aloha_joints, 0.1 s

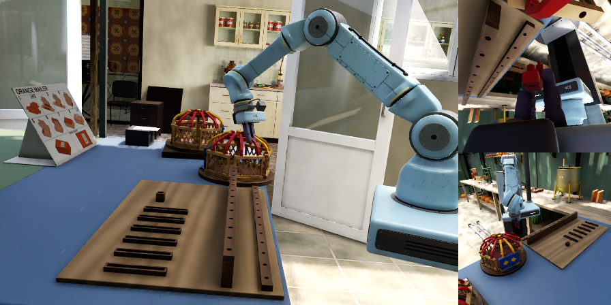R joints 14 48 -1 80 -21 89 -20, 580 -124 168, -34 16 -93, -40 -92 -1, 9. Torso joints 574. Base. Camera 188 1093 393, 35 -91 -21, -93 -37 7
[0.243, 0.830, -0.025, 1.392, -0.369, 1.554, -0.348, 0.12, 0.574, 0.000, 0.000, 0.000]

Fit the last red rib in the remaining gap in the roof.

[0.308, 0.889, -0.051, 1.234, -0.395, 1.683, -0.382, 0.00, 0.574, 0.000, 0.000, 0.000]
